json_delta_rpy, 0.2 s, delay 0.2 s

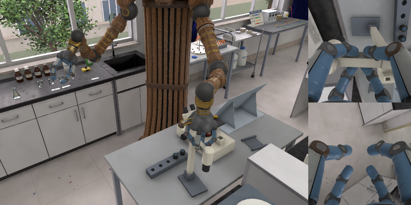R 623 -520 468, 67 -21 -71, -20 -98 10, 50, tips 0 -35 179, 35 0 179, 0 35 179, -35 0 179. L 848 320 312, 1 1 -100, -14 -99 -1, 28, tips 0 25 178, 21 5 175, -5 -23 177, -22 -6 176. Base. Camera 1736 310 1073, -83 -19 -52, -22 98 -2

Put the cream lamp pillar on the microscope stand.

{"left": {"position": {"x": -30.9, "y": 7.5, "z": 19.0}, "rotation": {"roll": -0.1, "pitch": 0.1, "yaw": -16.0}, "grip": 0.07, "index": {"index_x": 0.1, "index_y": -1.0, "index_z": 0.1}, "ring": {"ring_x": -0.4, "ring_y": 1.0, "ring_z": 0.0}}}
